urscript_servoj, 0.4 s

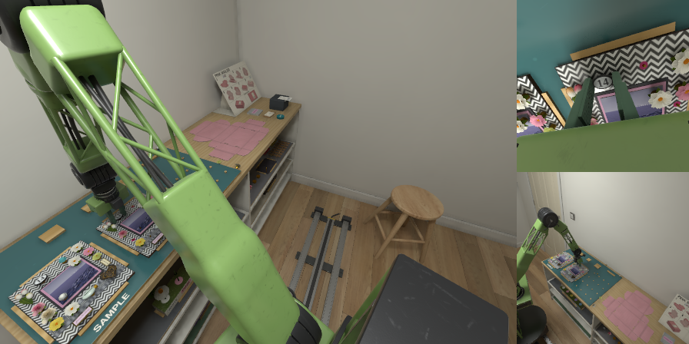R joints -7 34 123 4 16 167, 734 85 24, 13 3 -99, 27 -96 0, 31. Torso joints 538. Base. Camera -2 131 670, 52 -58 -63, -74 -67 0
servoj([-0.1185, 0.5862, 2.1467, 0.0692, 0.2710, 2.9205])
rq_move(180)
set_torso([0.538])
set_base([0.000, 0.000, 0.0000])

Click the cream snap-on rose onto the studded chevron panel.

servoj([-0.1185, 0.5820, 2.1459, 0.0681, 0.2759, 2.9216])
rq_move(143)
